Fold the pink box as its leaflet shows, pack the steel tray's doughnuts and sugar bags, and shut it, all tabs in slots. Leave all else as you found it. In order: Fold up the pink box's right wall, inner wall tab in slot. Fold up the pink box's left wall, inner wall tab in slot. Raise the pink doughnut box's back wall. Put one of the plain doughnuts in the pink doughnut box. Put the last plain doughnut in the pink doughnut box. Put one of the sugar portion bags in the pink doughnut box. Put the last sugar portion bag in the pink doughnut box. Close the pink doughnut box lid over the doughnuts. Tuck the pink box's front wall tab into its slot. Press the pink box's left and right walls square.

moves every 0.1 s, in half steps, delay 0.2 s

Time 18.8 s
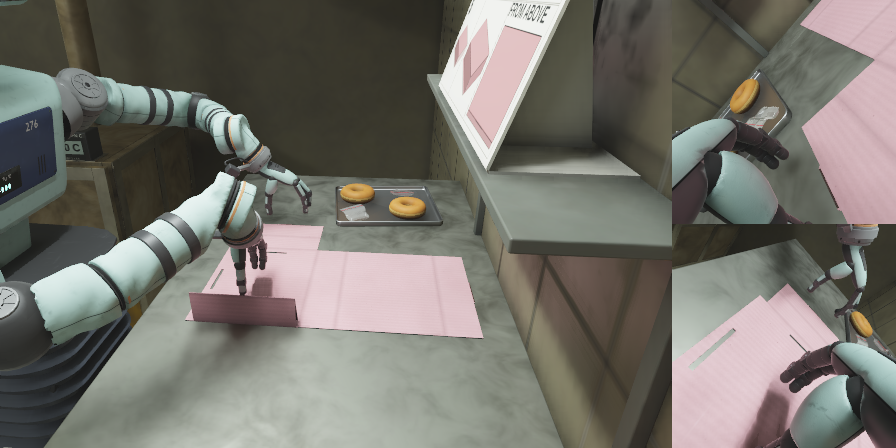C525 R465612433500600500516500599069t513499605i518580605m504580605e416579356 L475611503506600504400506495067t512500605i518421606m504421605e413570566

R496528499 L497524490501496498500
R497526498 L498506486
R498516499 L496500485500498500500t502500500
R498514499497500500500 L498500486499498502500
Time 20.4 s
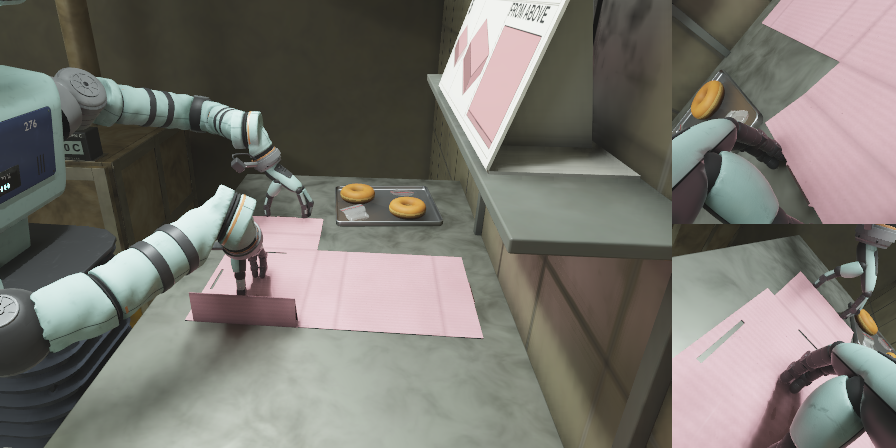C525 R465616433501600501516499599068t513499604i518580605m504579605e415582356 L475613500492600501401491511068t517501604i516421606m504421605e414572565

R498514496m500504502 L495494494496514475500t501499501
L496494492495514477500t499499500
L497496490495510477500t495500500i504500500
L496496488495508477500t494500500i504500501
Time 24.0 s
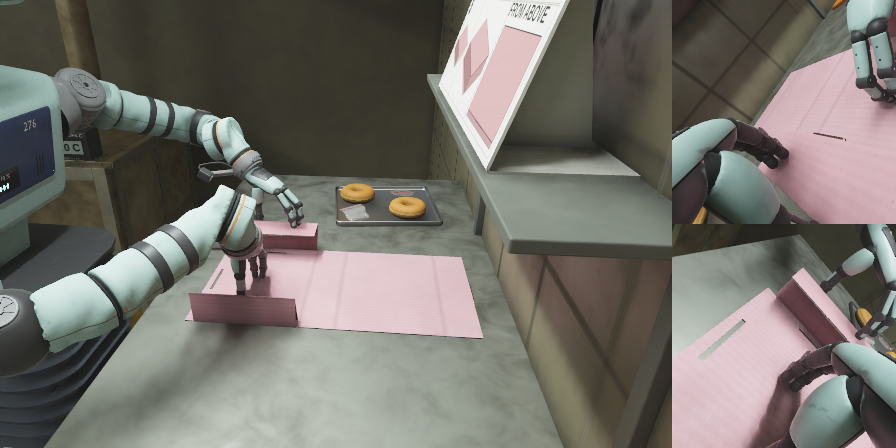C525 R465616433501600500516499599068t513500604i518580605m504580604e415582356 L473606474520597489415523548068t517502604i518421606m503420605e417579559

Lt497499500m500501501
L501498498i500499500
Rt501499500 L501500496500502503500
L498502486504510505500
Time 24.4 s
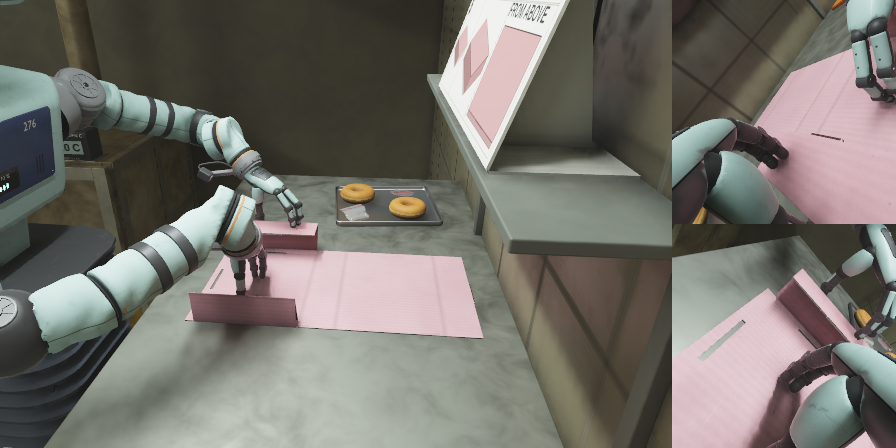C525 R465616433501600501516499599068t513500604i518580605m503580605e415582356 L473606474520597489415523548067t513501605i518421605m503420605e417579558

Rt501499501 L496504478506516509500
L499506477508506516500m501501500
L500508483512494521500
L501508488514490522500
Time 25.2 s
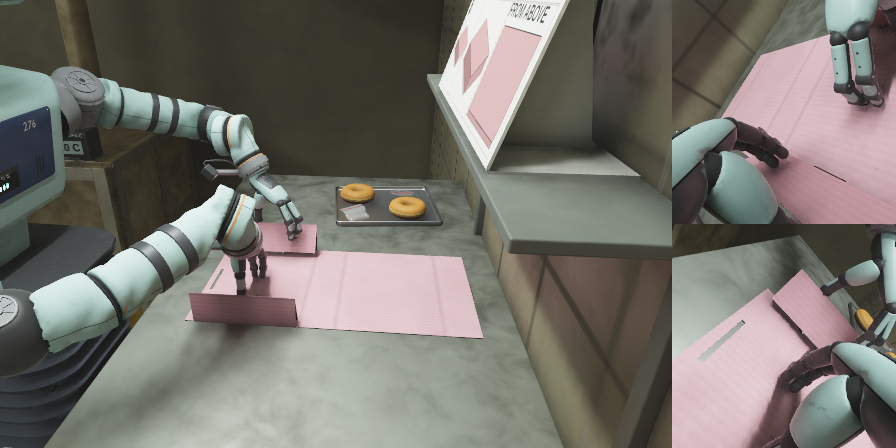C525 R465616433501600501516499599068t513500605i518580605m503579605e415582356 L472608470498600501412497548068t512501604i518420605m505420605e427574549

L499500494t502499500
L500500493
L499500494500498500500m499502501
L499498494t504499501m499500500
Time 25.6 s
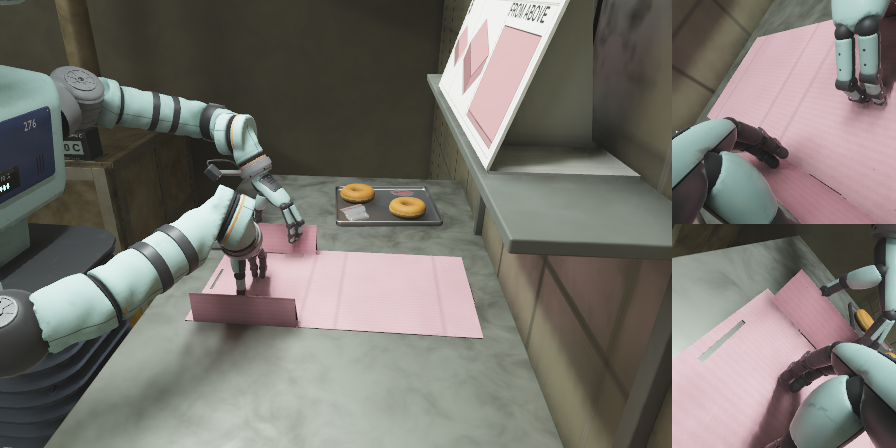C525 R465616433501600501516499599068t513499604i518580605m503580605e415582356 L472609469493600504411493544068t510502604i518420605m504421605e428573547

L501498496500502500500t505499501
L501498498500510500500t506498501m500499500
L501496498500516500500t507497501
Rm500506501 L504494498500520500500t506497501
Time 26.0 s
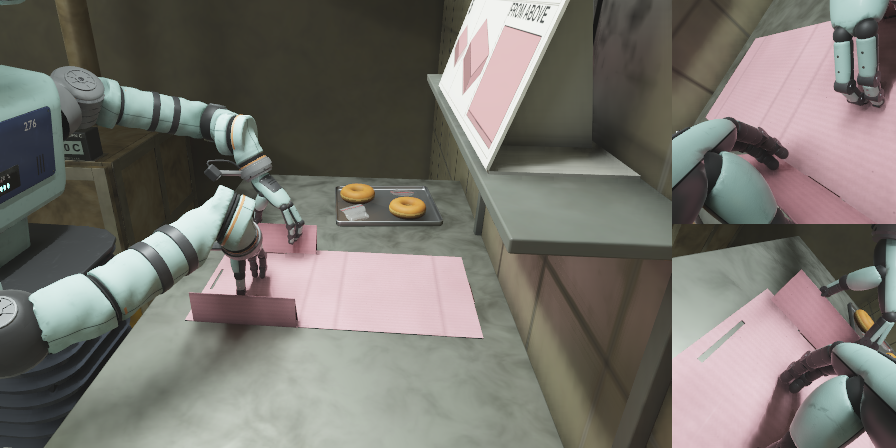C525 R465616433501600501516498599068t513499604i518580605m503579605e414582356 L472609469493600504412492547069t510503604i518420605m503421605e428573547

L504494498502520501500t505497501
L503496500502512501500
Lt502497500
Lt501497500
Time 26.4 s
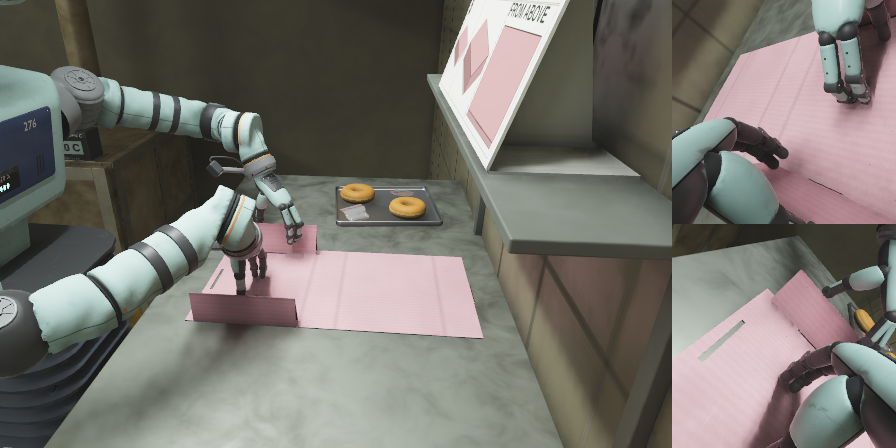C525 R465616433501600501516499599068t513499604i518580605m504580605e415582356 L473608469493600505419491558068t515502605i518420605m503421606e428573548

hold
L500498500498498499500t500497500
Rt501498501 L498496503494496491500
Rm499506501 L495494507490492486500t499498500
L497494508490492483500
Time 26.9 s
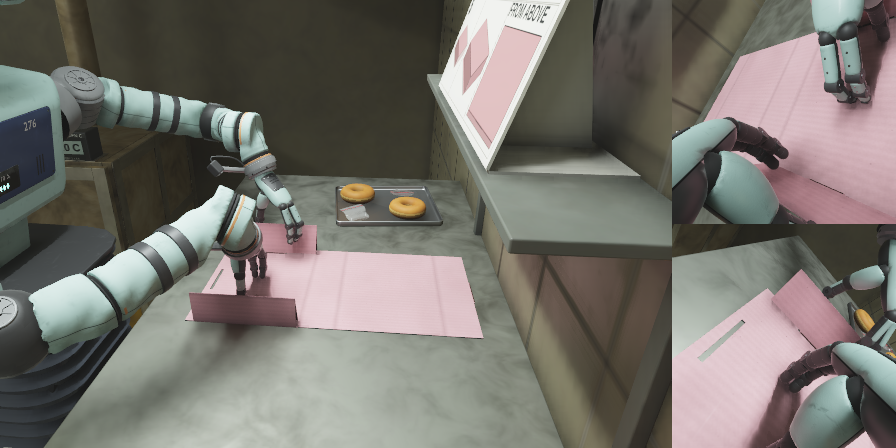C525 R465616433501600501516499599068t513499604i518580605m504580605e415582356 L473608469496600503418495557066t515500605i518420605m503421606e427574549

L497496508490492486500
Rt501498499 L499502502498490499500
L501506498506488512500t500501500
L501506498508488516500t501501500
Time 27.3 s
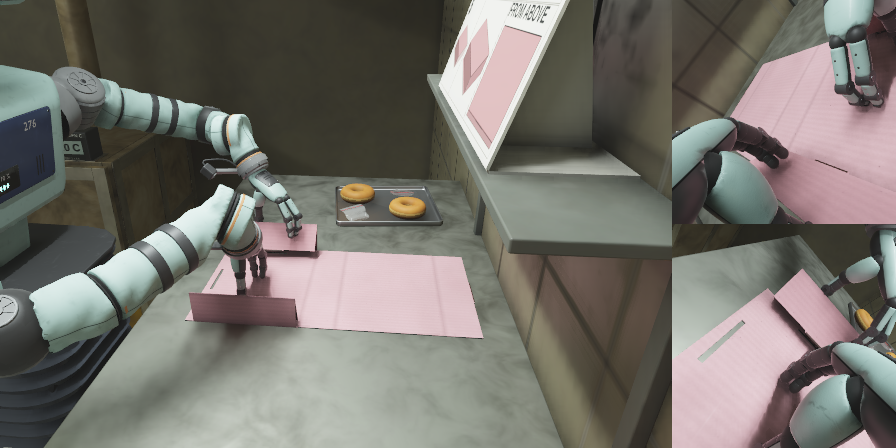C525 R465616433501600501516499599068t513499605i518580605m503579605e415582356 L473607470504600498415505552066t513499604i518420605m504420605e424576552

Rt501498499 L502506501507488515500t501501500
L500502500506490509500t501501500
L499500494504494505500m499502499
L500500490t502501500
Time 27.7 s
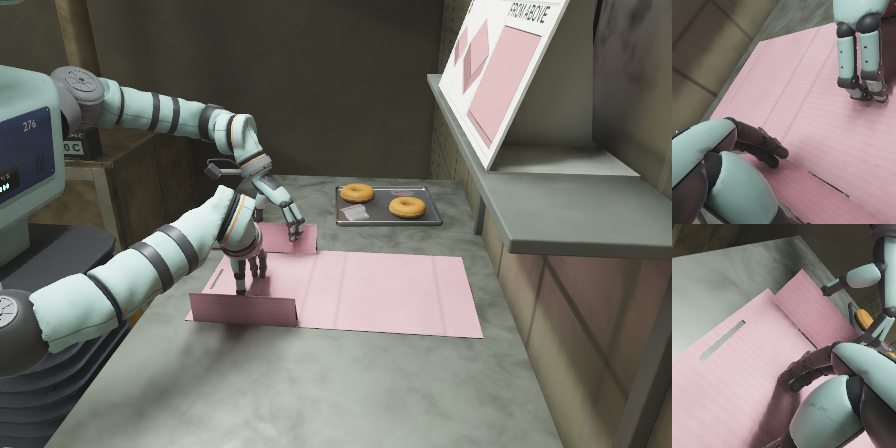C525 R465616433501600501516499599069t513499604i518580605m503580605e415582356 L472609470494600503411494544067t512500604i518420605m504419605e428574548

L500500490
hold
L500498497500502500500t504500501m500500501
Rt500499500 L500496497500510500500t505500501m500499501
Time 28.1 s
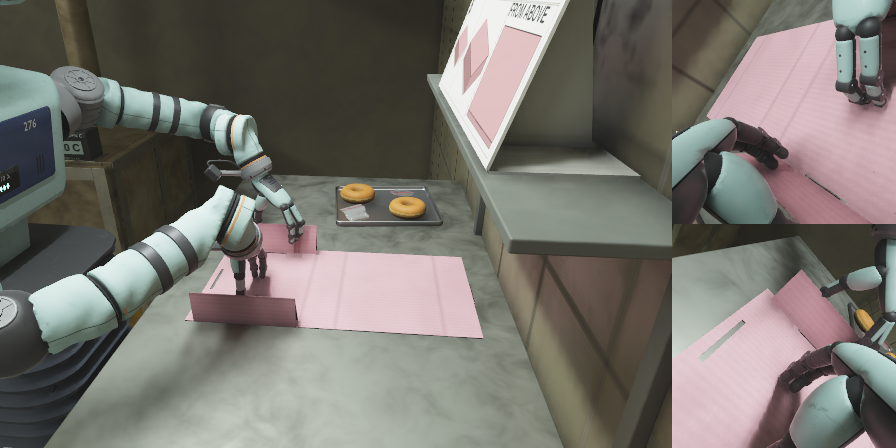C525 R465616433501600501516498599069t513498604i518580605m503580605e414582356 L472609469493600504410492544068t510501604i518420605m503421604e429574547

L501496498500518500500
L503496500500520500500t505499501
L503496500500518500500
L503496500500512500500t503498500
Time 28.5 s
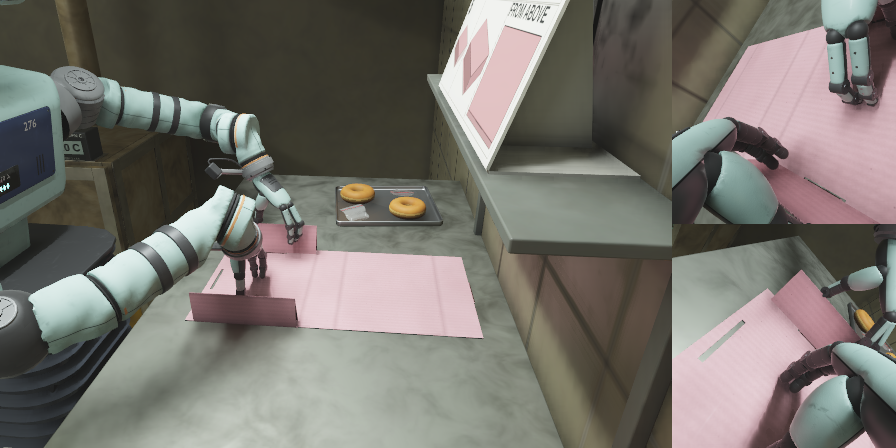C525 R465616433501600501516499599069t513498604i518580605m503580605e415582356 L473608468493600504416492554069t514502605i518420605m503420605e428574547

Rt500500501m500506501 L502498501t501498500
hold
Lt499499500
Lt498500500
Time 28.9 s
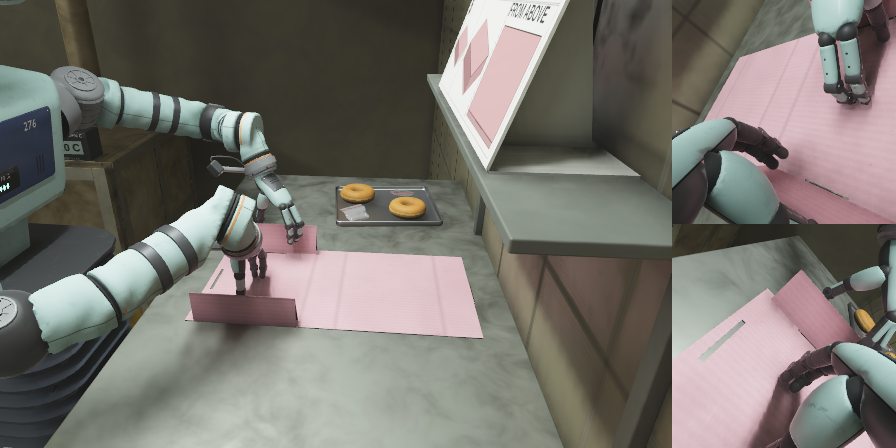C525 R465616433501600501516499599069t513499605i518580605m503580605e415582356 L473608469494600505419492558068t516501605i518420605m503420605e428574548

hold
Rt500499499 Lt498500500
L502500501
hold
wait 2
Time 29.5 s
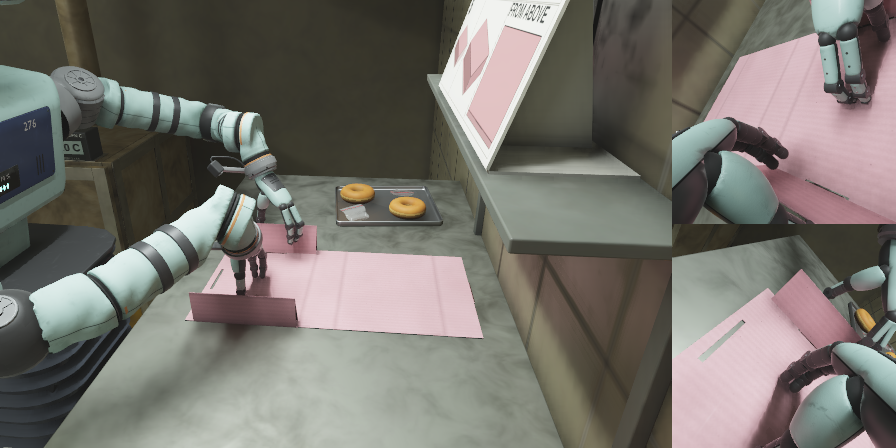C525 R465616433501600501516499599069t513499604i518580605m504580605e415582356 L473608469494600505419492558067t513501605i518420605m503420605e428574548

L499470502
R498510499t500504500i500496500m500500501 L502440501
R498484499495500497500t500510500i500491500m500492500 L514434505
R497454500495498489500t500513500i500487500m500488500 L531442515498498503500
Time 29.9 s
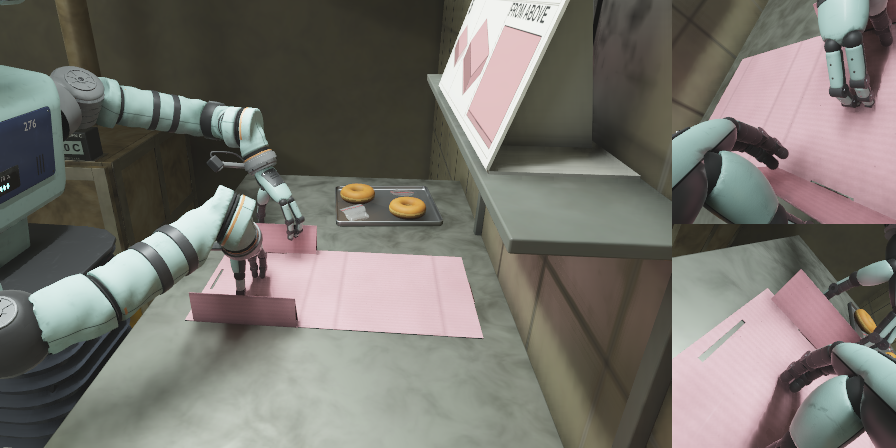C525 R465616433501600501516499599068t513499604i518579605m504580605e415582356 L473602469494600505419492558067t513501605i518420605m503420605e429570548

R499422509496496485500t500513500i500487500m500489500 L559462531481488506500
R499412519497496483500t500505500i500495500m500489500 L581482545461478510500
R512432545498498482500t500503500i500495500m500495500 L591494555453472511500
R525462572498498482500t500503500m500495500 L595502552450468511500
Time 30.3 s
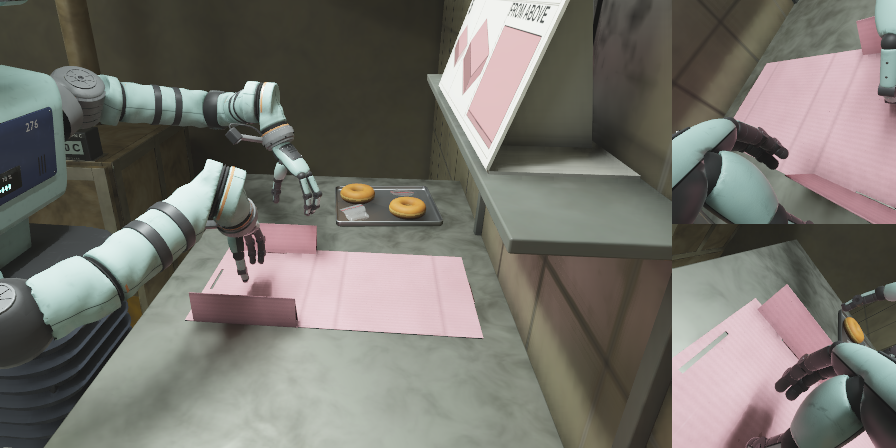C525 R466602434511599498514500599041t513513604i518565605m504567605e417574355 L486594474488599490415496552067t513501605i518420605m503420605e429567550

R531484585498496482500 L597520539448468512500
R533498589498496482500t500507499i500496499m500497499e527508583 L591538520448468512500
R534502587498496479500t501520495i500486497m500492498e522510587 L572560492449466510500
R529502584498498479500t500502500i500498500m500499500 L552576468451466510500
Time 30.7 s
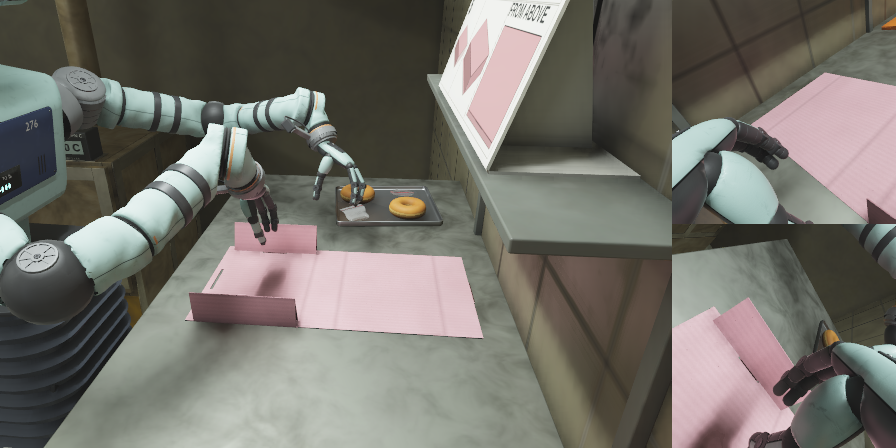C525 R474598452524597497512500599034t513516604i518562605m504562605e425572370 L507597481485585450405501531067t513500605i518420605m503420605e429575546

R523500572500498483500t499495501i500505501m500502501 L535570464460472508500
R516502553500498486500t499490502 L524552470469480505500
R508500527 L511530481483488503500
hold
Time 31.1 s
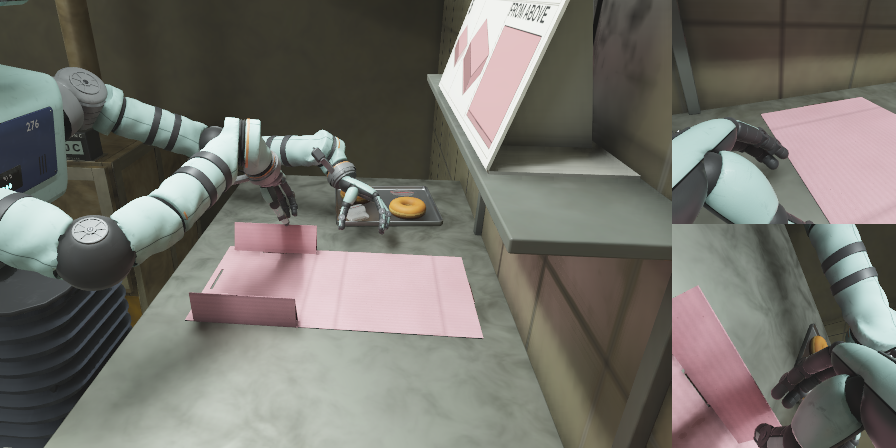C525 R480598468536593496510501599031t513519604i518561605m504562605e428572385 L517611474491565424401500512067t513500605i518420605m503420605e428587536

hold
hold
hold
hold
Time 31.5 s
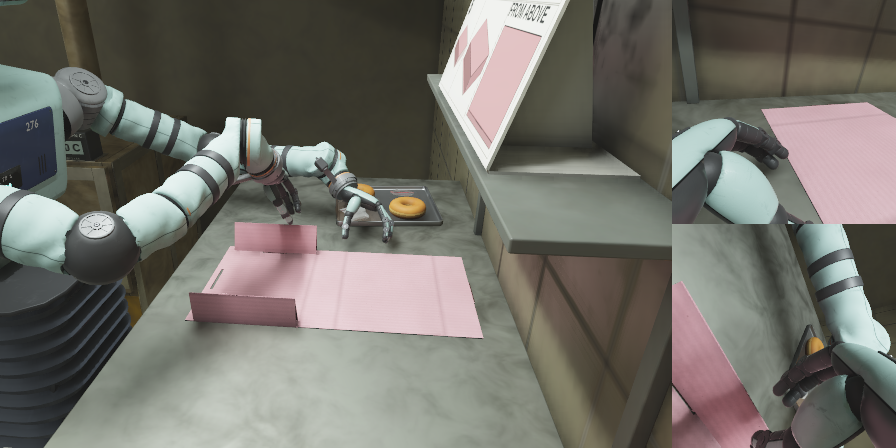C525 R481599469537593496510500599033t512517604i518562605m504562605e428572386 L517612473492563423400500510067t513500605i518420605m503420605e428588535

L497496498
L495496497
hold
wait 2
R498534499
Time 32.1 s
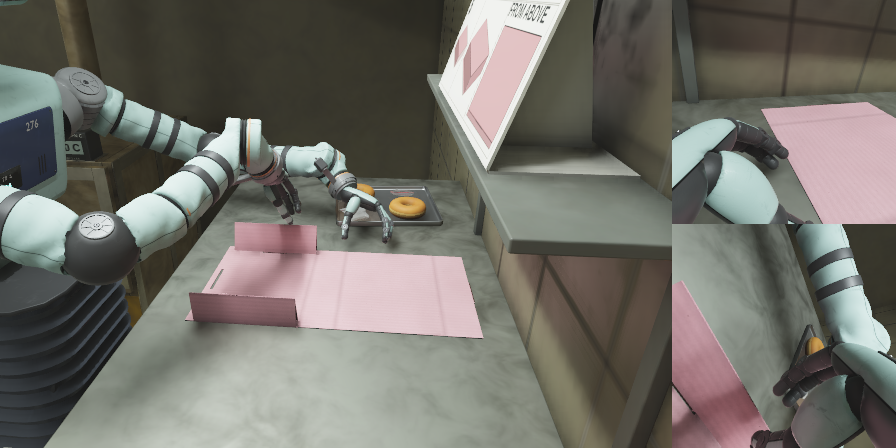C525 R481599469537593496510500599033t512517604i518562605m504562605e428572386 L517612473492563423400500510067t513500605i518420605m503420605e428588535

R498568499
R497566500 L497496498
R496546499
R497522498
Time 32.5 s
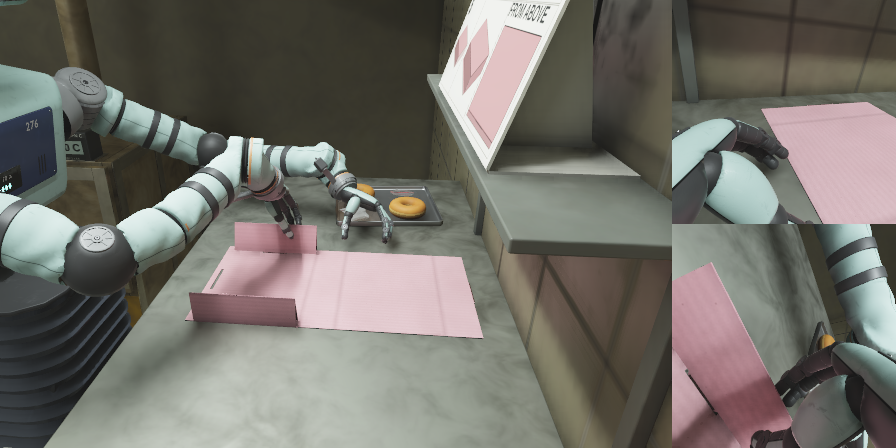C525 R481610469537593496510500599033t512517604i518562605m504562605e426578386 L517612473492563423400500510067t513500605i518420605m503420605e428588535

R497504498
hold
Rt500503500i500498500m500497500
Rt500505500i500496500m500495500
Ri500496500m500495500
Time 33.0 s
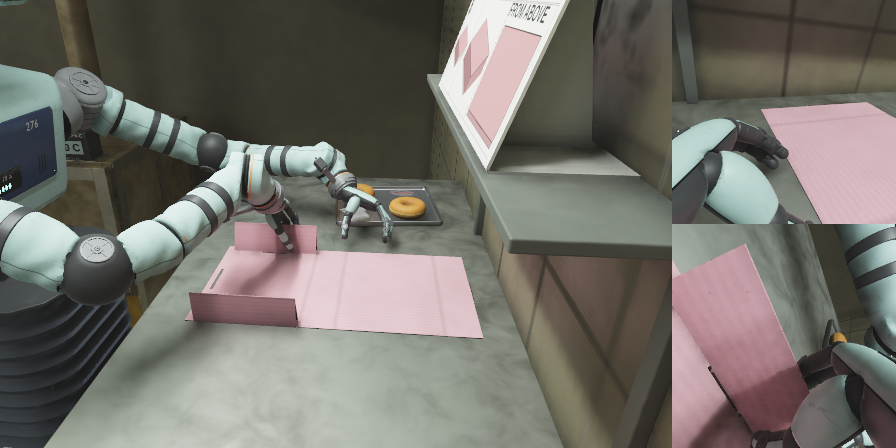C525 R481613469537593496510500599033t512517604i518562605m504562605e425580386 L517612473492563423400500510067t513500605i518420605m503420605e428588535

Rt500504500i500496500m500495500
Rt500503500i500496500m500495500
Rt500503500i500496500m500495500
Rt500503500i500496500m500494500
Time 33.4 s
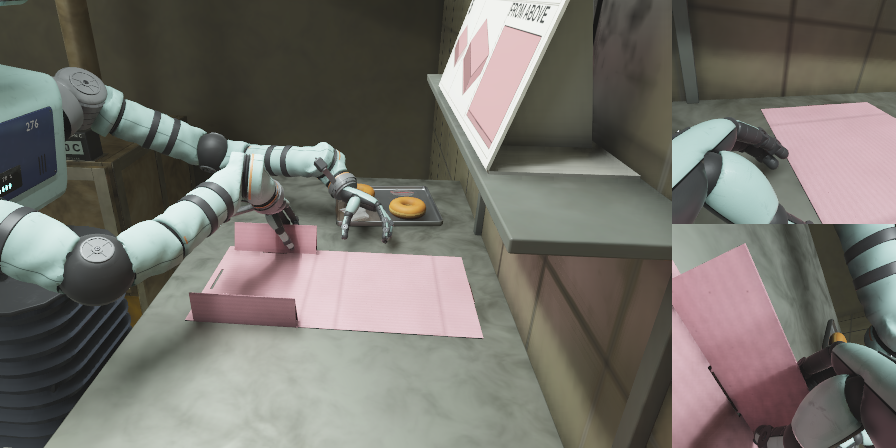C525 R481613469537593496510500599023t513522604i518558605m504556606e425580386 L517612473492563423400500510067t513500605i518420605m503420605e428588535

Rt500503500i500496500m500494500
Rt500504500i500496500m500494499
Rt500504500i500495500m500494499
R497494498503500500500t500499500i500495500m500500499
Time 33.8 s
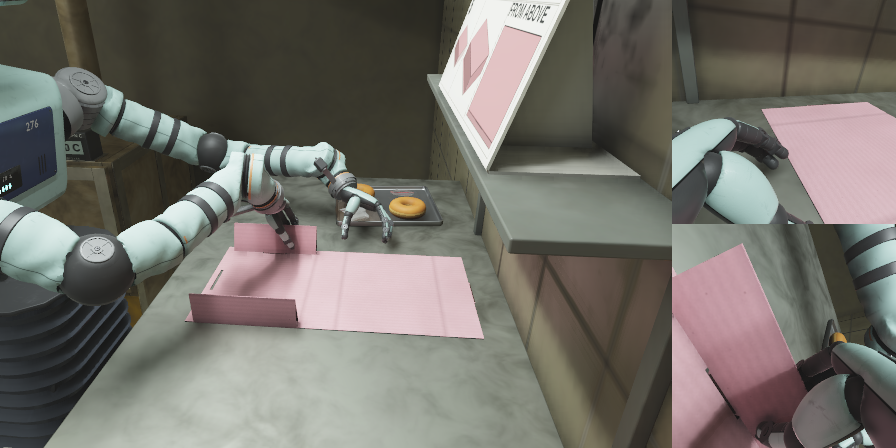C525 R481613469537593496510500599014t513525604i518553605m504549606e425580386 L517612473492563423400500510067t513500605i518420605m503420605e428588535

R497476493510500500500i500495500
R496454488518500498500i500495500m500500499
R496446485521500498500t501508498i500497498m500497499
R498448486521500498500t502522493i499490495m500493497 L496496495498500499500
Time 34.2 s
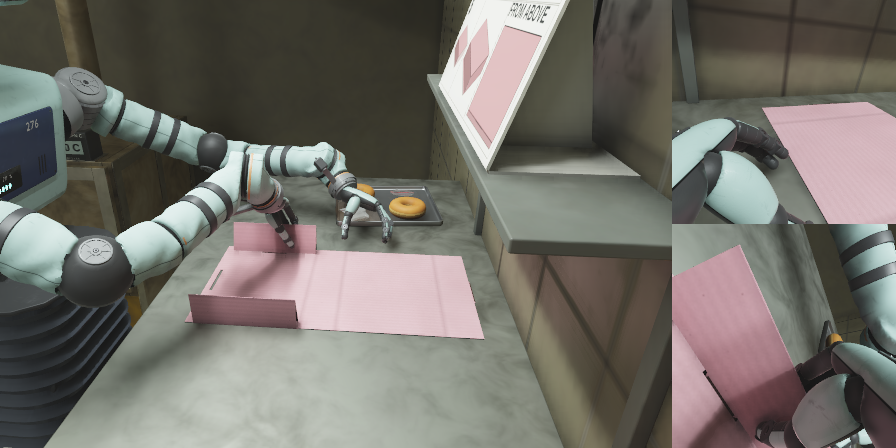C525 R481610468538593501510495599013t512524605i518548606m504549605e425580383 L517612473492563423400500510067t513500605i518420605m503420605e428588535

R499468492514500498500t504532486i499483491m500490495 L495502479487500501500
Rt504532485i499481490m501489495 L494510459476500503500
Rt504530485i499480490 L493514451472500502500
R497500500499500502500 L493512451472500502500
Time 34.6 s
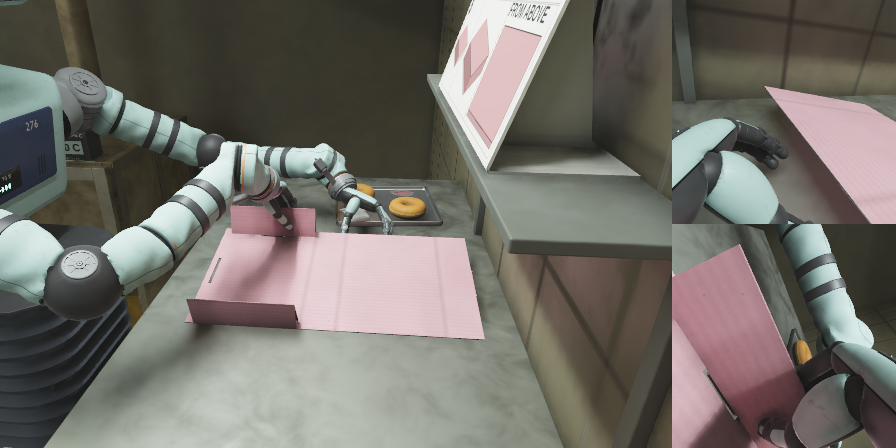C525 R480602466539591512510483598007t512528604i517547605m503547605e424581379 L517613470492558419401500510067t513500605i518420605m503420605e427591531

R496512502494500501500 L495504469483498500500
R497526505487498501500m499488494
R497532508484500501500 L496496499
R499534509484500501500 L497496500500500500500
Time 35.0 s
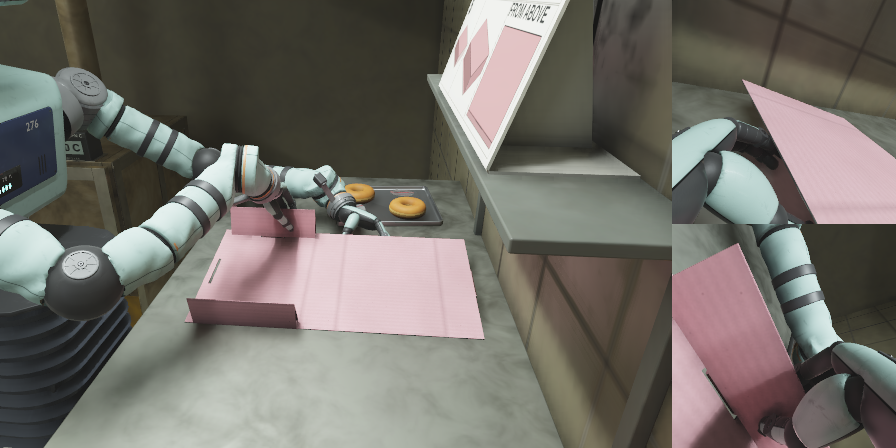C525 R480604467539592509510486599006t513528604i519547605m505547605e424581381 L516615461492544411400500510067t513500605i518420605m503420605e426595526

R500536507484500501500 Lt501501499
R499534504487500501500
R496524502492500501500 L496486499497500500500
L494478498496500502500t506501500
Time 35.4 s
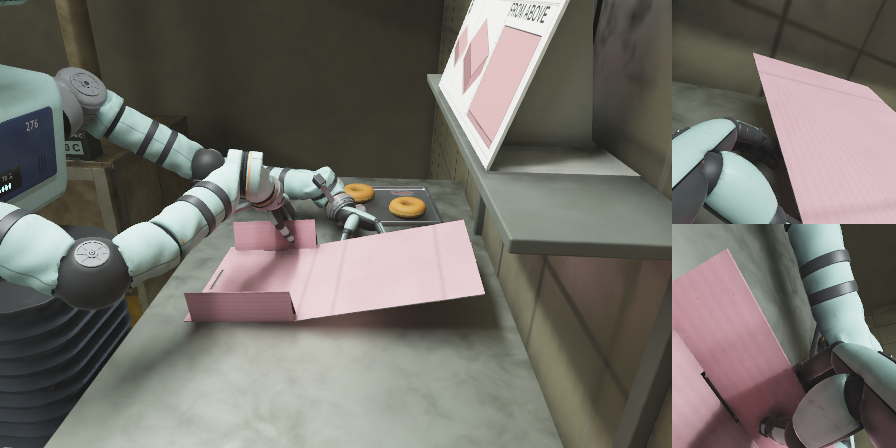C525 R481611468538593498510498599006t512528604i519547605m502547605e425580385 L516615461492544411400501510067t509500604i518420605m503420605e426595526

L490474500t507501501
L483476500t508502501
L478478499t509502500
L476482500t509502500
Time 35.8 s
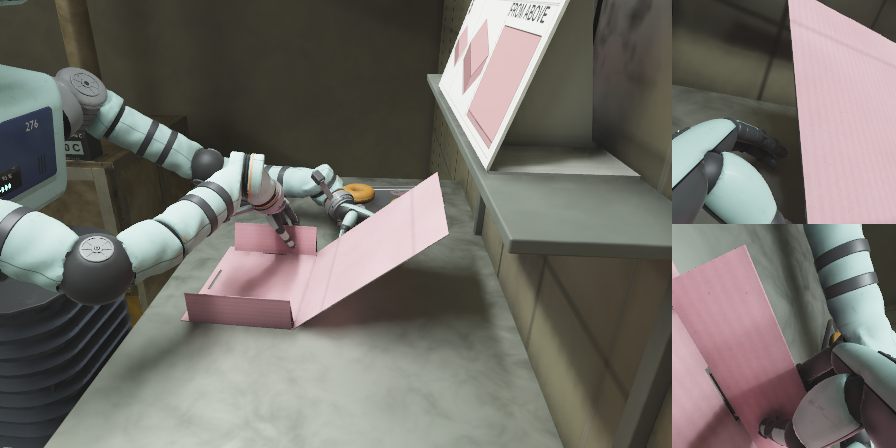C525 R481613468537593496510500599006t512528604i519546605m502546605e425580386 L515612462492542410400501510066t509500604i518420605m503420605e425595529

L474488502t508503500
L473492500
L468494500t505504499
Rt503524491i498485493m502492496 L474494502500500500500t503505499
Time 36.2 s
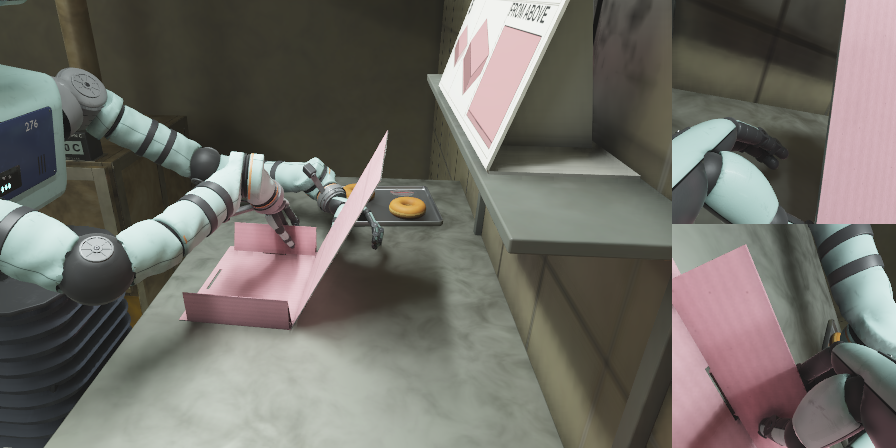C525 R480613469537593496510500599006t512528604i519546605m502546605e425580386 L510609462491542410400500510066t514499605i518420605m503420605e422597534

Rt501508498i499495498m501497499 L510494507t501505499
Rt500499500i500501500m499500500 L542492513t500506499
Rt500499500m499501500 L536494508t497501500
Rt500499500i500502500m499502500 Lt496499500
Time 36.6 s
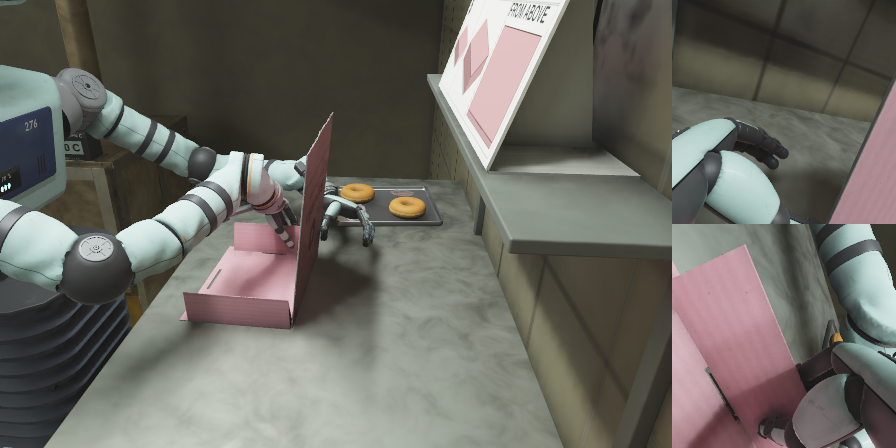C525 R480613469537593496510500599008t512526604i518547605m503547605e425580386 L509608463491542410400500510069t517502604i518420605m503420605e423595533

Rt501499500i500502500m500503500 Lt496498500
Rt501496500i500507500m500508500
Rt501491500i500512500m501512500 Lt499499500
hold
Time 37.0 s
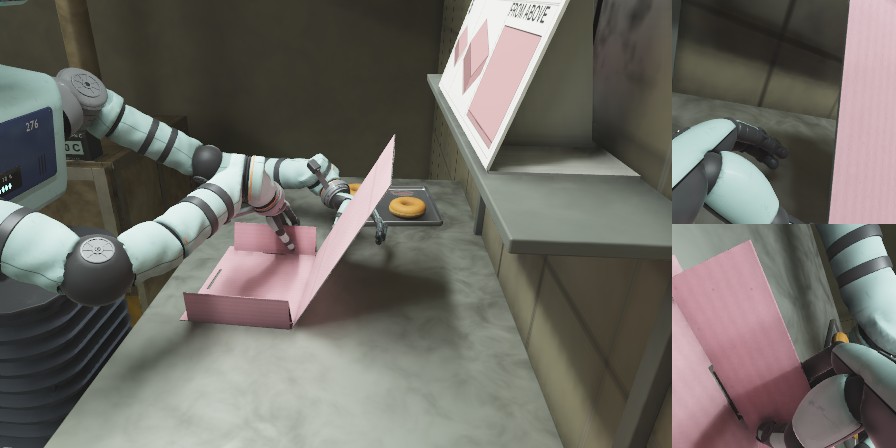C525 R481614469537593496510501600014t512524604i518549605m501550605e425581386 L513608464491542410400500510069t513502604i518420605m503420605e424595532

Rt500497500m501505500
R498492499t500501500i499502500 L497496500
R498466499t500496500i499506500m501506500 L500494514508502499500
R496434499t500490500i500511500m501511500 L504492530518504498500
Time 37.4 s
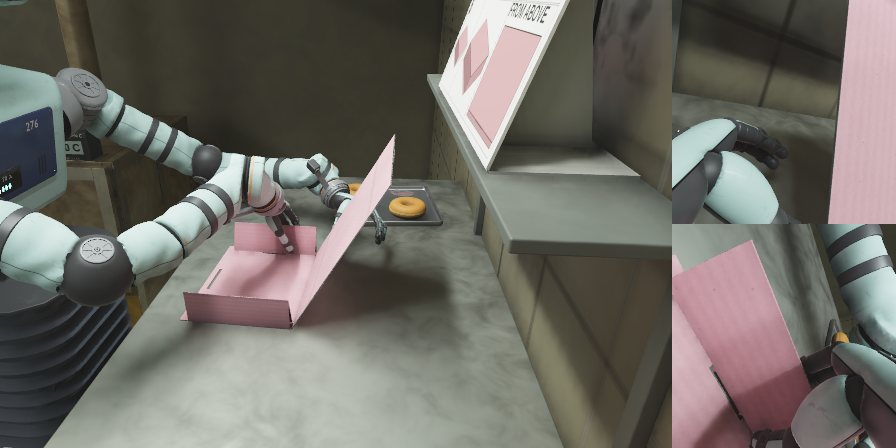C525 R481614469537593496510500600032t513517604i518561605m502560605e425580386 L513608464491542410400500510068t513501604i518420605m503420605e424595532

R483410500502502501500t500485500i500515500m501516500 L505492538523504499500
R468402500502504501500t500486500i500514500m500514500 L503488537523506499500t500497500i500502500m500502500
R443420487 L498460523517504497500t500491500i500508500m500508500
R423446467502502501500 L488428511512502496500t500496500i500501500m500501500
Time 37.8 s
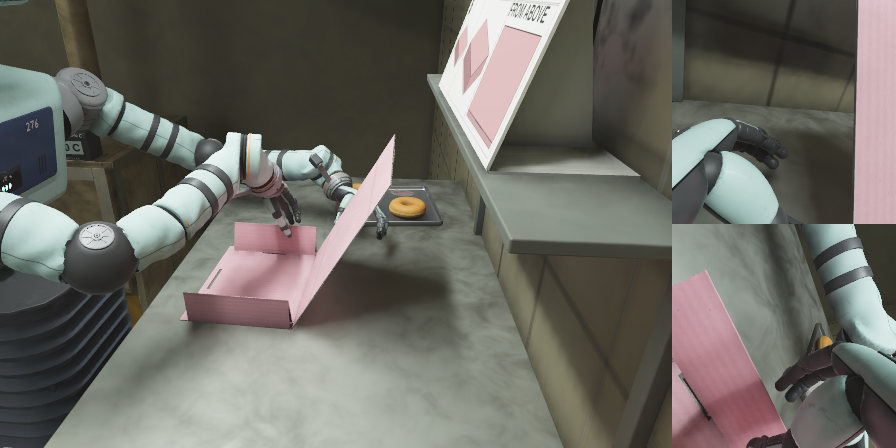C525 R478599469537593496511500599055t512506605i518573605m504573605e428572384 L514608471489553416401500512068t513501604i518421605m503420605e426589536

R431470434 L453422511521504495500t500486500i500508500m500504499
R450488404500502503500 L420432520530508492500t500497500i500503500m500504500
R461498392500504503500e464512401 L403458537536512491500t500496500i500504500
R465500390e456512403 L405482555537512492500i500503500m500505500
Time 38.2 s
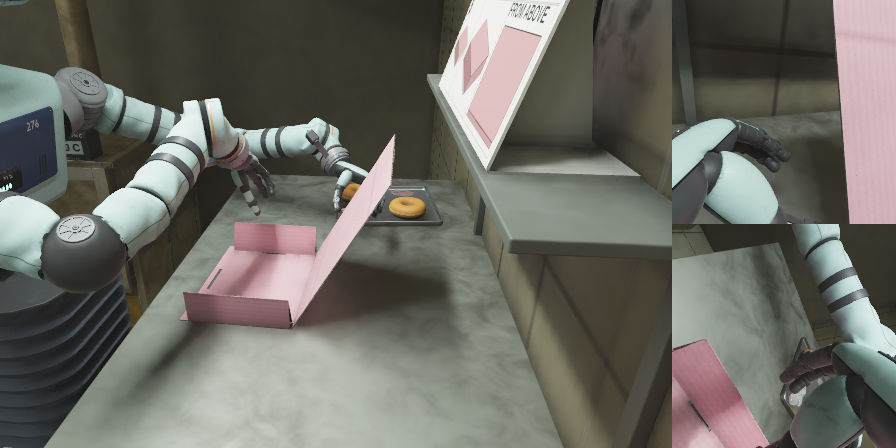C525 R465589459537593497513499599068t512499604i518579605m503579605e425569368 L508595476490566425401502515052t513491605i518427606m503425605e424581549

R468500389499502504500e448506404 L451492576539512493500t500489499i500507500m500503500
R468500389499502504500 L509494595540512492500t500499500i500501500
R468500389500504503500 L549496598540512492500t500502500i500500499
R466502388 L564496594540512492500i500498500
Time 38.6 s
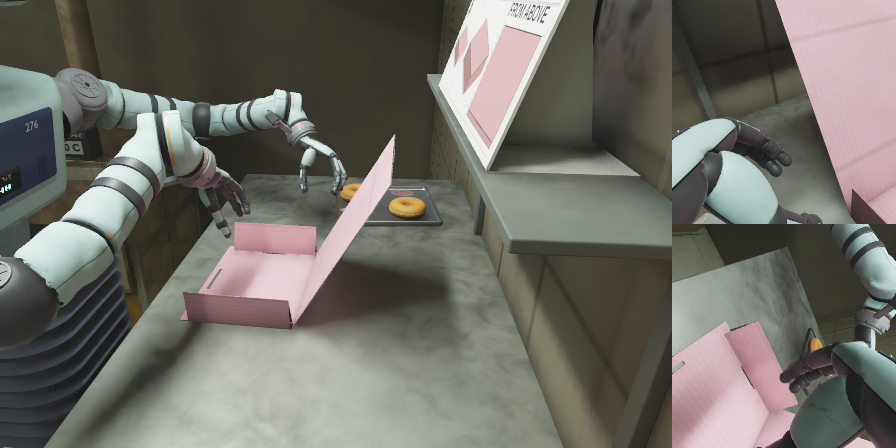C525 R457589435536593497515498599068t512499604i518580605m503579605e413571347 L495591491491585448403504524041t513486604i518433606m503431605e418572561

R466500388499502502500 L569494593539510490500
R466500388499502502500 L569494593540510489500
R466500388500504503500e398478433 L568502592540510489500
R467500391e395474443 L565512588540508489500
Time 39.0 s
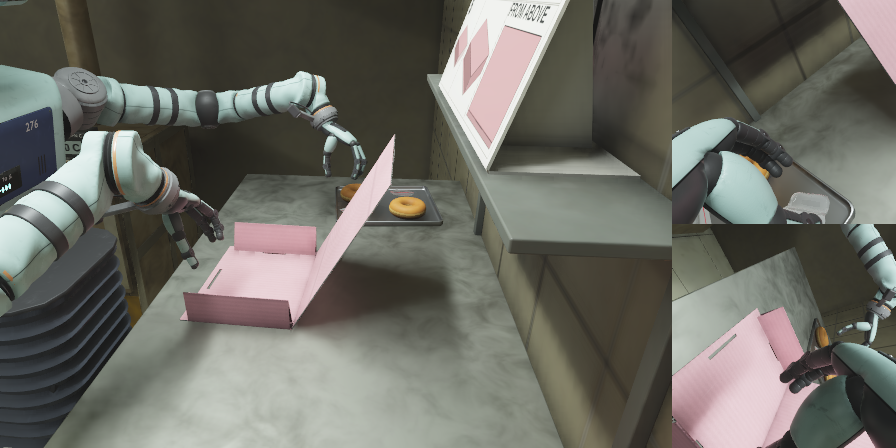C525 R450590411536593496517497599068t512499604i518580605m503579605e393567328 L510592513494597475406502533046t513490604i518431605m503431605e424566556

R471500409e411470459 L547530562530506492500
R478498431499502502500e435474474 L525544534516502494500
R486498461 L511534515
L502512504504500498500
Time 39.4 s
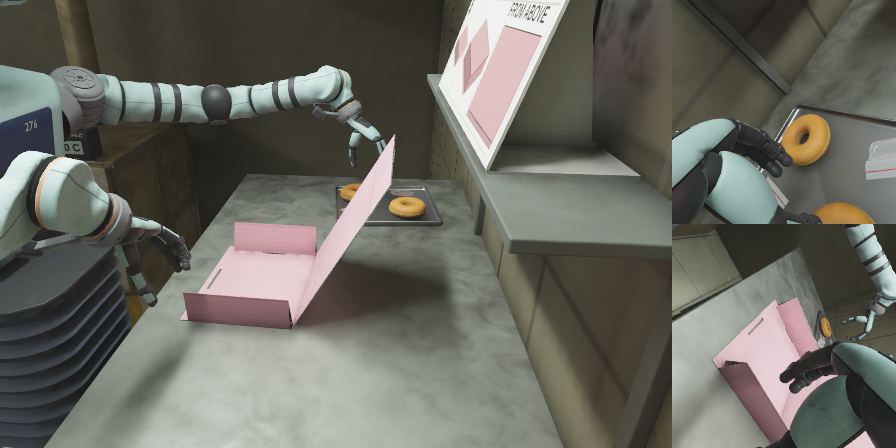C525 R443590390535594497518497598068t512499604i518580605m503579605e373561318 L522596529499600498408500539046t513490604i518431605m503431605e430564549

hold
L497498500
hold
hold
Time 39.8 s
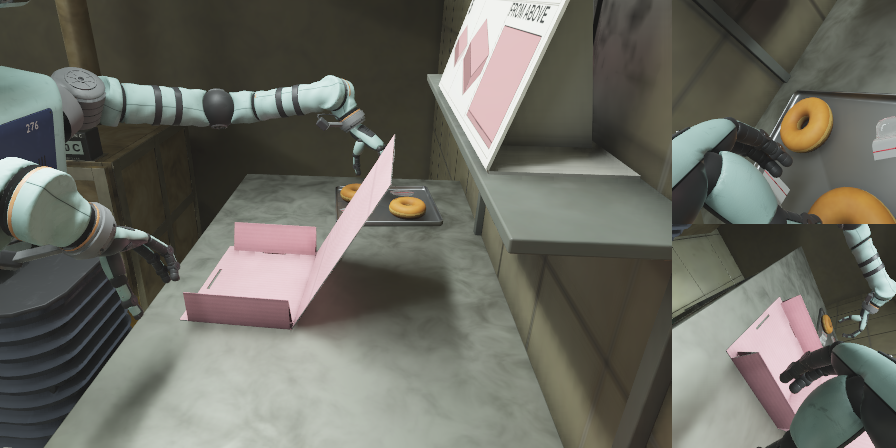C525 R442590387534594496519497598068t512499604i518580605m503579605e371560318 L523600531500600501408500539046t513490604i518431605m503431605e430565549

R498498499 L494496501 B500501499
R500498500500498500500 L492498504500498500500 B500502497
R503498502 L491498509 B500503495
R505498503500498500500 L489496512498496499500 B500504493
R508496503500496500500 L488496514 B499505491
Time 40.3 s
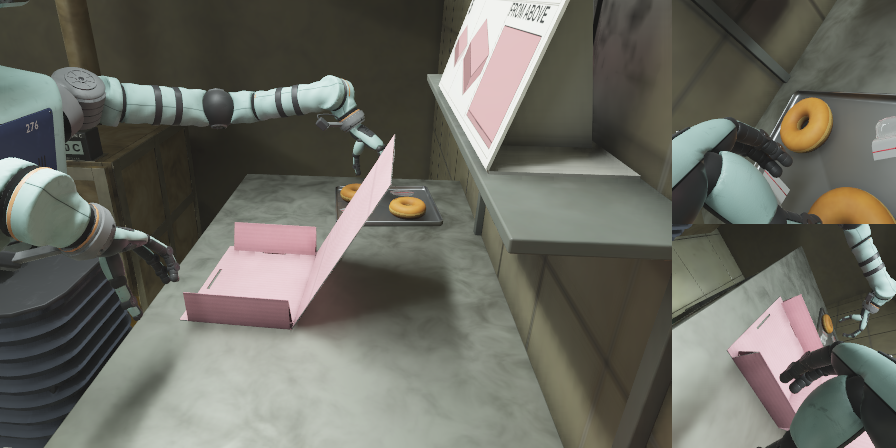C525 R442590387534594496519497598068t512499604i518580605m503579605e371561319 L523600530500600501408500539046t513490604i518431605m503431605e430565550

R509496504500496500500 L484498516500496500500 B499506489
R508496506500494500500 L482496519500494500500 B500507487
R509498504500494500500 L482496522499494502500 B500508486
R512498504500494500500 L482498522499494502500 B499508485
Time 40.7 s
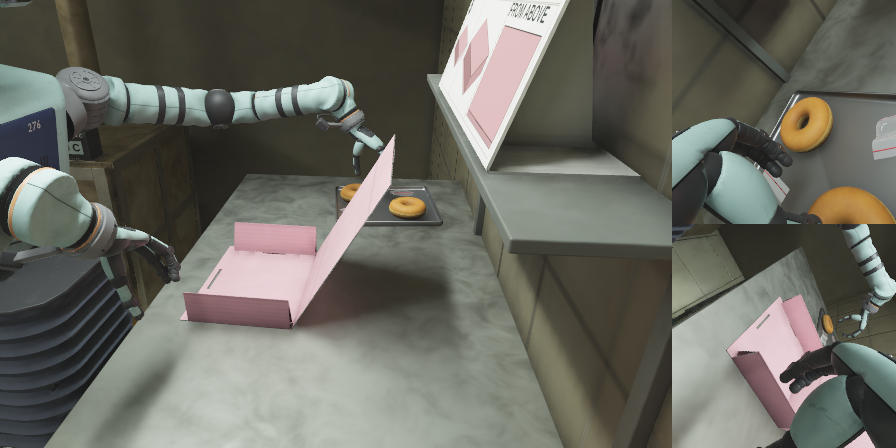C525 R442590387534594496519497598068t512499604i518580605m503579605e370562321 L523600531501600500408500538046t513490604i518431605m503431605e431566554

R514496505500494500500 L479496522500494500500 B499509484
R511496505500494500500 L477496523500494500500 B499509483
R513496506498494499500 L478498524500494500500 B499509483
R514498505500494497500 L478498524500492500500 B499510483
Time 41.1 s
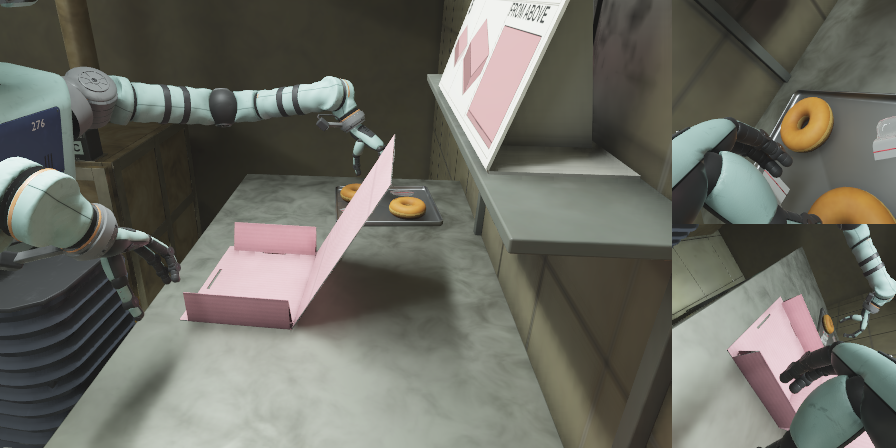C525 R442590387534594496519497598068t512499604i518580605m503579605e367564325 L523600531500600500408500539046t513490604i518431605m503431605e432566559

R512498504501494498500 L479496522500494500500 B499510484
R511496505500494500500 L479496522500494500500 B499509485
R511498505500494500500 L481498521499494502500 B500508485
R509498504500494500500 L483496517499496502500 B500507486
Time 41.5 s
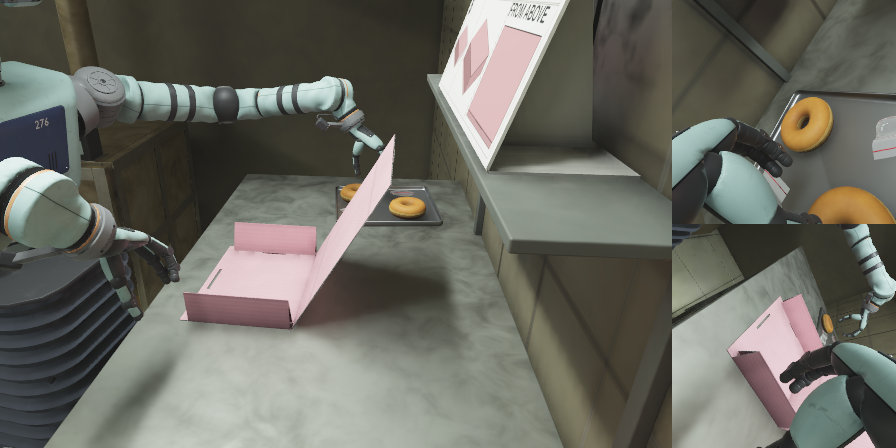C525 R442590387534594496519497598068t512499604i518580605m503579605e365566329 L523600531501600500408500539046t513490604i518431605m503431605e433566564

R509498501500496500500 L485496514500496500500 B499506488
R506496502500496500500 L485496511500496500500 B499506490
R503496502 L486496512500496500500 B500505491
R503498502500498500500 L491496509 B500504493
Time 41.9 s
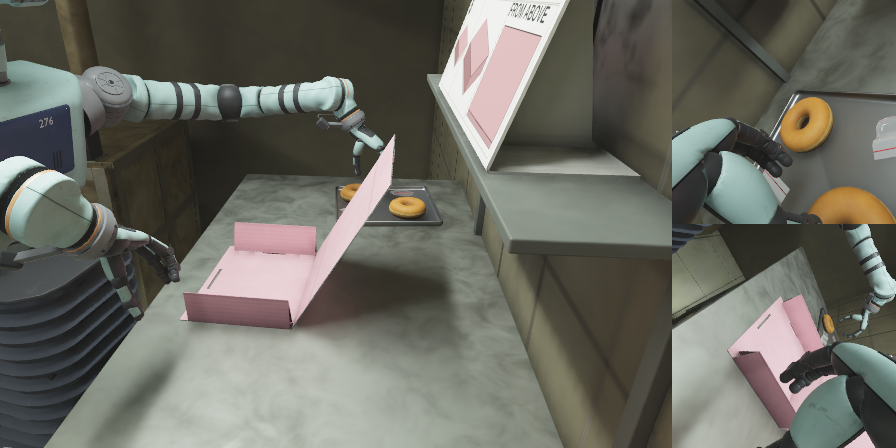C525 R442590387534594496519497598068t512499604i518580605m503579605e363567332 L523600530500600500408500539046t513490604i518431605m503431605e434565567

L495498504500498500500 B500502496
hold
L496496499
hold
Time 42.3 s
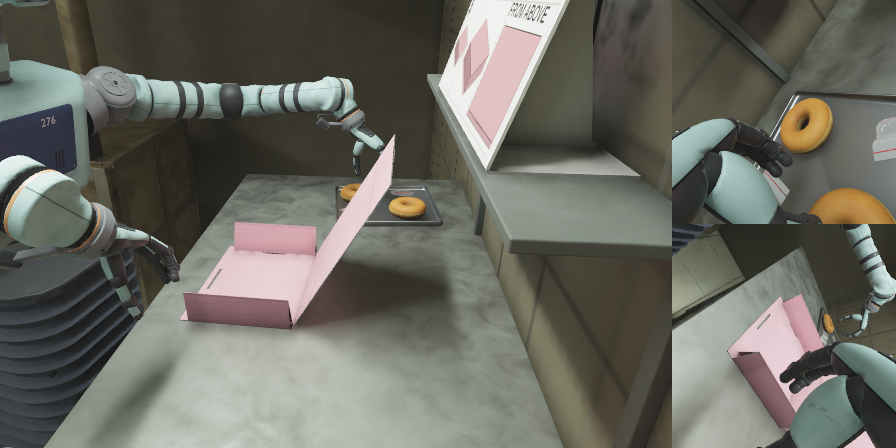C525 R442590387534594496519497598068t512499604i518580605m503579605e363567333 L523600530500600500408500539046t513490604i518431605m503431605e435565568

hold
R499496502
hold
hold
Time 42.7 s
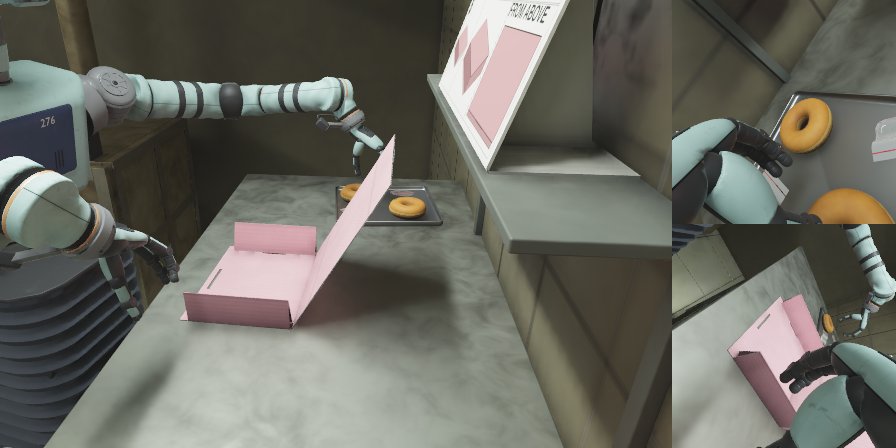C525 R442590387534594496519497598068t512499604i518580605m503579605e363567333 L523600530500600500408500539046t513490604i518431605m503431605e434565568

hold
hold
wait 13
L497520500
L496544502
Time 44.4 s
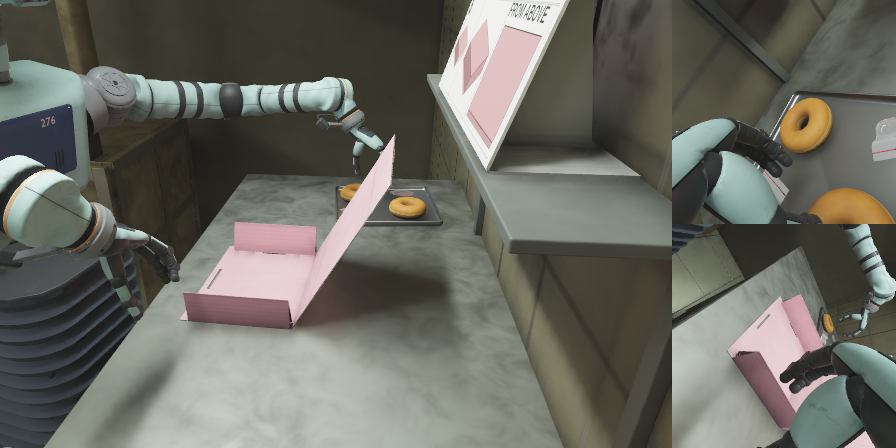C525 R442590387534594496519497598068t512499604i518580605m503579605e363567333 L523600530500600500408500539046t513490604i518431605m503431605e434565568

L495552504
L495550504
L496538502
L497524500
